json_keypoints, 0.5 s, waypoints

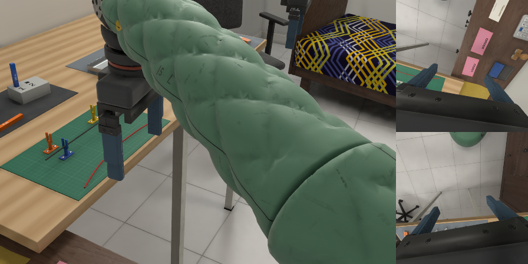R 604 -215 1054, 0 0 -100, 0 100 0, 110. L 730 420 1069, 0 0 -100, 0 100 0, 110. Camera 494 859 1406, 27 -80 -53, -94 -34 5
{"right": {"points": [604.1, -214.9, 1174.0, 604.0, -280.1, 1054.1, 604.0, -150.1, 1054.0]}, "left": {"points": [730.2, 419.7, 1188.5, 730.0, 484.7, 1068.5, 730.0, 354.7, 1068.5]}}

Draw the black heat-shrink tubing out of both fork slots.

{"right": {"points": [603.4, -215.1, 1174.1, 603.3, -280.3, 1054.2, 603.3, -150.3, 1054.1]}, "left": {"points": [743.8, 399.6, 1183.2, 740.0, 459.3, 1063.1, 746.9, 339.5, 1063.3]}}
